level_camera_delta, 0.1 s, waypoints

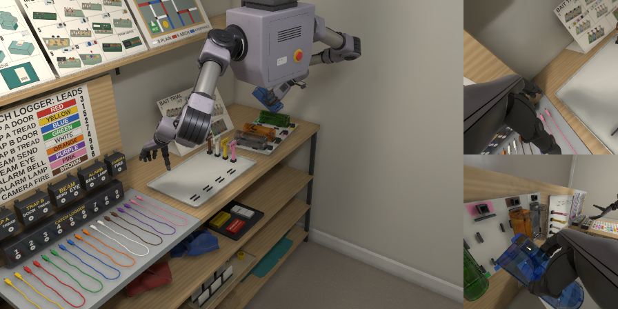R 189 860 2150, -59 59 55, -43 35 -83, 50, tips 15 15 125, 23 79 126, 5 80 125, -14 79 121, -34 76 109. L -308 856 1488, 0 100 0, 68 0 -73, 96, tips 15 12 123, 26 -105 124, 5 -106 125, -16 -106 122, -40 -102 103. Base. Camera 1060, -1 49 87, 100 2 0

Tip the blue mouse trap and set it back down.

R495500490481500509485t501516498i499489499m500499500r500498501l500500500 L500500500 B500500500
